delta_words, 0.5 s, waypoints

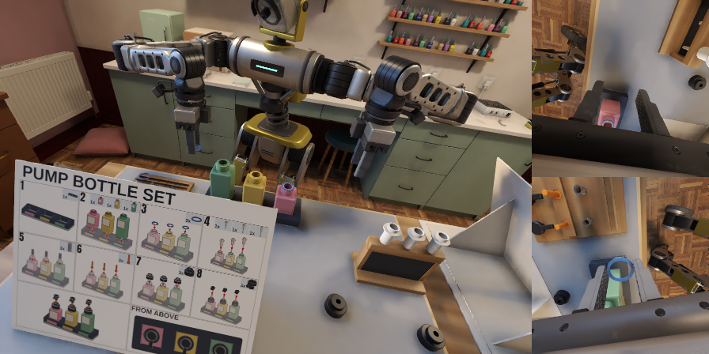R -157 358 567, -1 100 -1, 4 1 100, 35. L 259 311 470, 0 100 0, -14 0 -99, 45. Base. Camera 533, 7 62 78, 99 -11 0

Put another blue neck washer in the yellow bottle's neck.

R right 146 up 35 near 51 ccw 8 close 2 L up 1 B500500500
